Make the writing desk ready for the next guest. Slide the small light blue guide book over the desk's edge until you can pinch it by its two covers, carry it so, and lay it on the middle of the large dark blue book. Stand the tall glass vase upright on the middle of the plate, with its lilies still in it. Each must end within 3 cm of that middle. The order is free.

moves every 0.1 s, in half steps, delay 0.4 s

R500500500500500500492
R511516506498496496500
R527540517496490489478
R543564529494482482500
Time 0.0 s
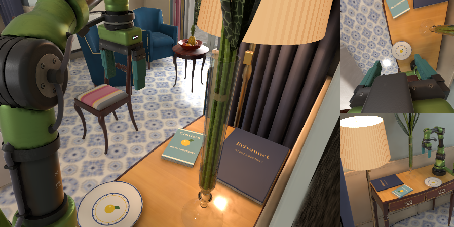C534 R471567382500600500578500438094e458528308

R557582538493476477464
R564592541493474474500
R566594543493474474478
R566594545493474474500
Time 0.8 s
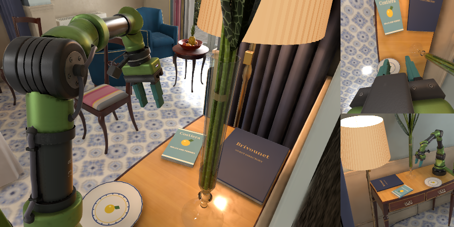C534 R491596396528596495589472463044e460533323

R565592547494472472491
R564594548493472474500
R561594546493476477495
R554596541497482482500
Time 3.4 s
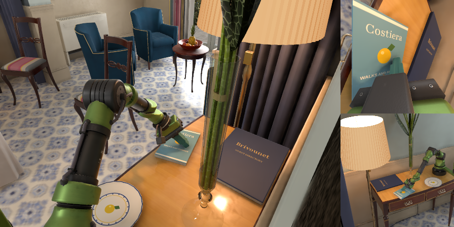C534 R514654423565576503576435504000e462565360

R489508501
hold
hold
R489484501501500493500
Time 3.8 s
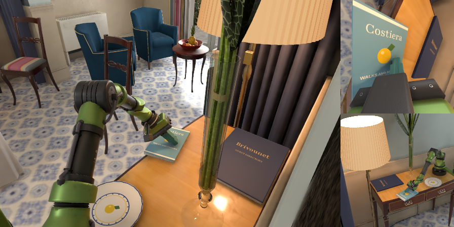C534 R506654426565576503576435504000e458566361

R480462502501498483514
R467462507501498473500
R448480510502500466526
R438490514503500464500
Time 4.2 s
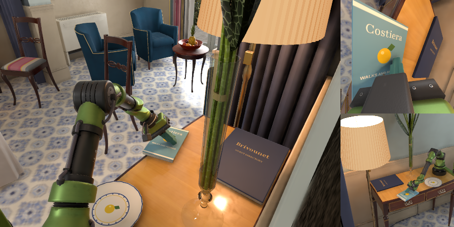C534 R504653426567574503574433504000e457565361

R435492517502498463524
R433492516503498461500e442556512
R435496514503498461509e456562513
R443504513502500463500e463570514
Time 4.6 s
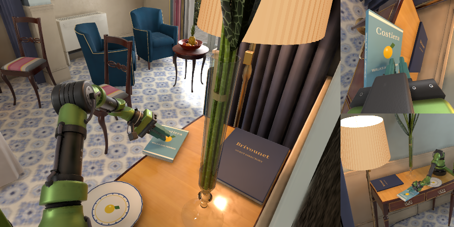C534 R494647428582557505556418503026e443569362

R453512511502500463500e469580513
R471530505502498463500e479590514
R490546500502498463500e491598511
R501546498503498471500e501588508
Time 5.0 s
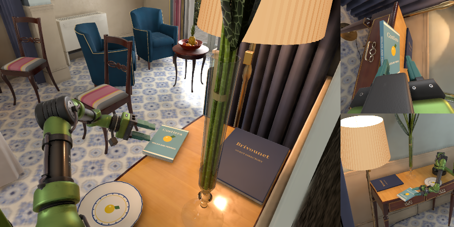C534 R480646431595530507530405502048e431583365

R504536498501498480503e507566503
R503518500500500490500
hold
hold
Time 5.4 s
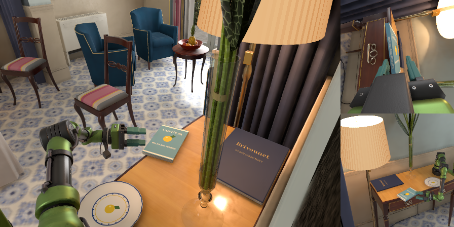C534 R477654432600505508505400500048e429603367

hold
R500502500
hold
hold
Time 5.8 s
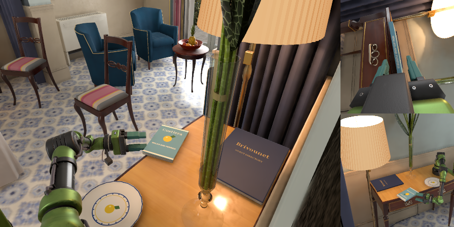C534 R477657432600500508500400500051e430607367

hold
R517500501500500500496
R533500501500500500491e527490508
R543498501e535488510
R544498502500500500489
R539500503
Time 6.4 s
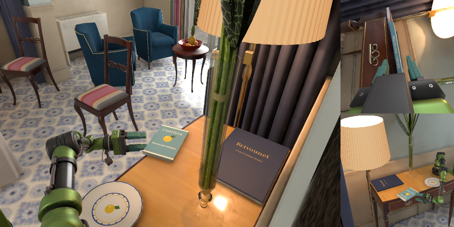C534 R477657432600500508500400500051e430607367

R527502501
R514500501
hold
R500500500500500500460
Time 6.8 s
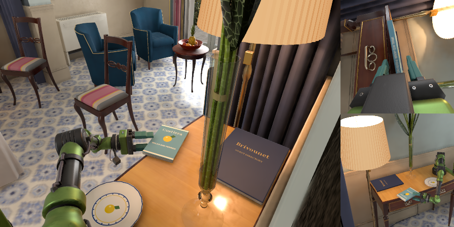C534 R487657432600500508500400500051e437605369

hold
R500500500
hold
R500496500
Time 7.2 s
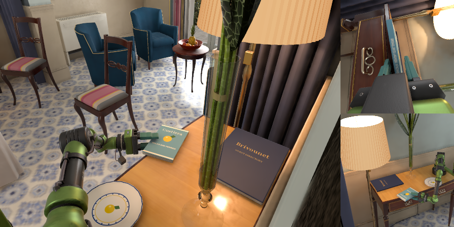C534 R489657432600500508500400500033e438605370

R500478500
R500456500
R502440501
R500438500
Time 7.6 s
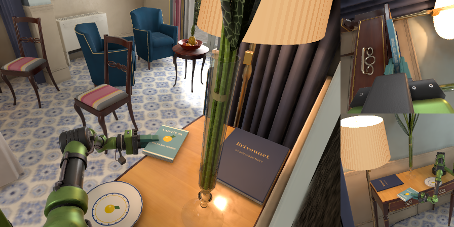C534 R489657432600500508500400500018e438605369

R500460500
R500486500
hold
hold
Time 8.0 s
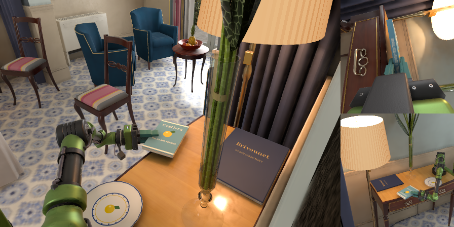C534 R489647432600501508501400500018e437594369

R529496490503502503500
R559490481505506507500
R578486476507508511500
R587486472507508513500e562450496
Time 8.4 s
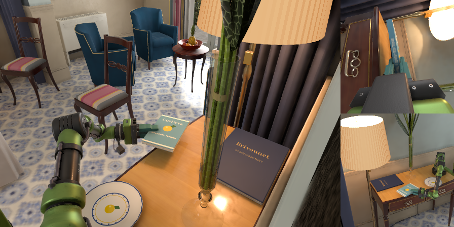C534 R489644432600501508501400500018e437593368

R592484469507510513500
R592484469510510513500
R591484470510510513500
R591484470507510513500
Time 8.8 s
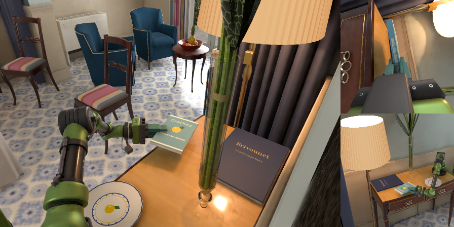C534 R503642428600507504507400496018e447584368

R591484470507508513500
R592484469510508513500
R591484470510510513500
R591486470507510513500e564482474
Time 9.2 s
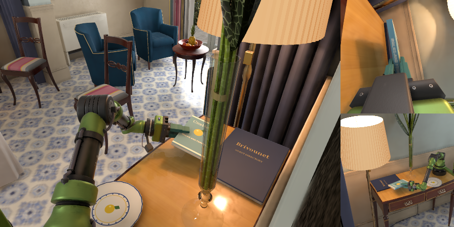C534 R523639422598518498518402488018e461575365

R591490470508508512500
R591498470507508511500
R580510474505508509500
R569524478504506508500
